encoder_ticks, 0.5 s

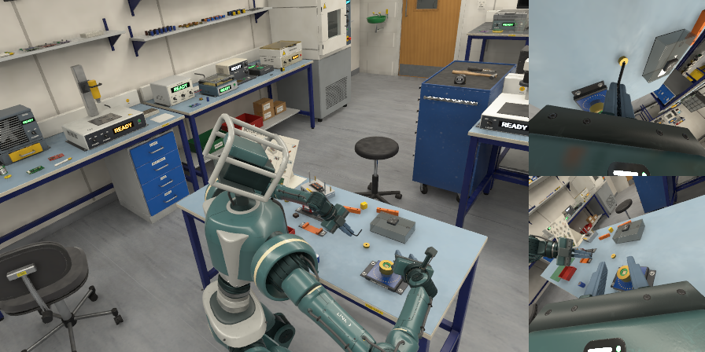R joints 33 68 -44 107 128 -31 136, 495 -196 973, 48 82 -31, 76 -56 -32, 36. L joints 53 41 -69 119 37 -72 -13, 481 86 891, 55 -26 -80, 84 15 52, 3. Torso joints 387. Base. Camera -245 -902 1883, 32 81 -50, 90 -42 -12
2418,2816,1549,3271,3503,1690,3597,36,2651,2510,1265,3398,2469,1226,1904,3,387,0,0,2048

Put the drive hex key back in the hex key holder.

2419,2817,1549,3271,3503,1691,3598,36,2645,2666,1308,3371,2717,1140,1840,0,387,0,0,2048
